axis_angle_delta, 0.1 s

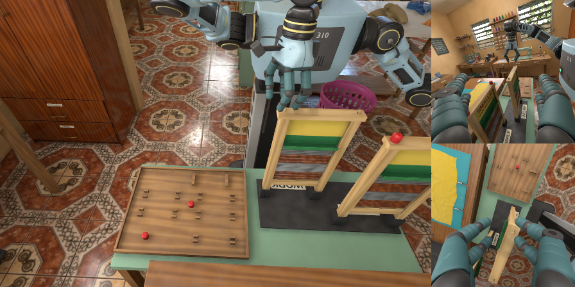R 420 -117 1216, 15 -3 -99, -94 -31 -13, 38, tips 18 -27 131, 19 27 131, -19 27 131, -19 -27 131. L 315 324 1295, 35 -93 -7, -92 -33 -22, 112, tips 19 66 131, 19 -66 131, -19 -66 131, -19 66 131. Base. Camera 890 -250 1556, -69 -2 -73, -4 100 1

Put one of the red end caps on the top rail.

right position: 1.4 -4.3 -1.0; rotation: -0.18 -0.47 0.87 12.7; gripper: 3.8; thumb: 0.0 0.0 0.0; index: 0.0 0.0 0.0; middle: 0.0 0.0 0.0; ring: 0.0 -0.1 0.0
left position: 0.0 0.0 0.0
base: 0.0 0.0 0.0
